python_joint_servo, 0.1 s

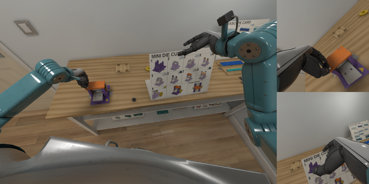R joints 47 29 -23 124 38 -86 85, 520 -120 1222, 28 71 -64, 93 -36 0, 44, tips 15 6 124, 15 87 125, 6 44 74. L joints 10 59 -12 124 33 -81 51, 428 370 1010, 0 0 -100, -96 -29 0, 18, tips 16 -29 124, 24 -62 126, 6 -62 125. Torso joints 408. Base. Camera 109 11 1454, 57 9 -82, 15 -99 0
right.servo_j([0.819, 0.509, -0.401, 2.156, 0.657, -1.509, 1.479])
right.gripper.move(0.044)
right.move_thumb(0.015, 0.006, 0.124)
right.move_index(0.015, 0.087, 0.125)
right.move_middle(0.006, 0.044, 0.074)
left.servo_j([0.180, 1.027, -0.210, 2.170, 0.575, -1.411, 0.898])
left.gripper.move(0.018)
left.move_thumb(0.016, -0.029, 0.124)
left.move_index(0.024, -0.062, 0.126)
left.move_middle(0.006, -0.062, 0.125)
torso.move(0.408)
base.move(0.000, 0.000, 0.000)

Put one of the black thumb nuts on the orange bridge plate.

right.gripper.move(0.045)
right.move_index(0.015, 0.088, 0.125)
right.move_middle(0.006, 0.044, 0.075)
left.servo_j([0.171, 1.021, -0.216, 2.160, 0.563, -1.397, 0.897])
left.gripper.move(0.002)
left.move_thumb(0.017, -0.042, 0.120)
left.move_index(0.022, -0.051, 0.122)
left.move_middle(0.006, -0.058, 0.123)
